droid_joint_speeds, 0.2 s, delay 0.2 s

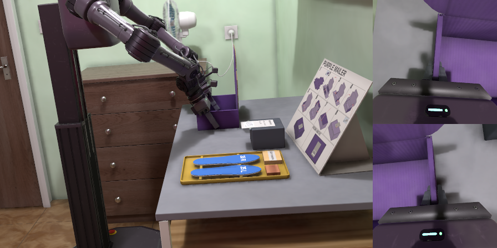R joints 55 33 -98 91 -35 -50 126, 489 -100 21, 48 0 -88, -1 -100 -1, 13. L joints 41 44 -81 94 -28 -49 105, 494 160 22, 49 0 -87, -1 -100 0, 10. Torso joints 901. Base. Camera 520 -1882 567, -8 95 -29, 99 5 -9

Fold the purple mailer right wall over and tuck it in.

[0.00, 0.00, 0.00, 0.00, 0.00, 0.00, 0.00, 0.88, -0.01, 0.00, 0.02, -0.01, -0.04, 0.02, 0.01, 0.88, 0.000, 0.000, 0.000, 0.00]
